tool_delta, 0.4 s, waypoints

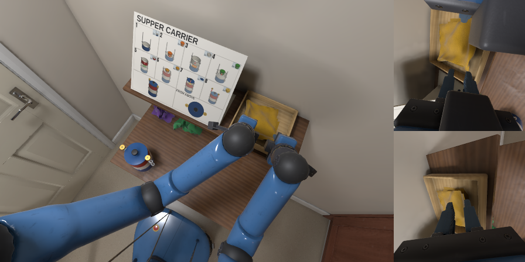R 285 624 232, 24 78 58, -31 63 -71, 22. L 178 603 278, 32 79 52, -37 61 -70, 23. Base. Camera 1037, 2 92 40, 100 -2 0

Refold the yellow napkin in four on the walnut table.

R499506559501498495500 L500500500500500500500 B500500500
